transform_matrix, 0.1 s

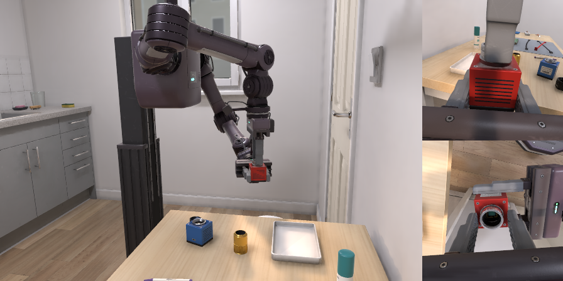R 400 -268 937, 0 0 -100, -30 95 0, 38. L 403 -284 882, 27 -96 0, -96 -27 0, 45. Camera 507 -1215 1187, -25 95 -20, 97 25 -3
right matrix: -0.955 -0.298 -0.003 0.400 -0.298 0.955 -0.001 -0.268 0.003 0.000 -1.000 0.937; gripper: 0.038
left matrix: 0.004 -0.962 0.271 0.403 -0.003 -0.271 -0.962 -0.284 1.000 0.003 -0.004 0.882; gripper: 0.045

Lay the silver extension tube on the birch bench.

right matrix: -0.989 0.151 -0.001 0.399 0.151 0.989 0.000 -0.269 0.001 0.000 -1.000 0.937; gripper: 0.000
left matrix: 0.003 -0.962 0.271 0.403 -0.002 -0.271 -0.962 -0.284 1.000 0.003 -0.003 0.882; gripper: 0.035
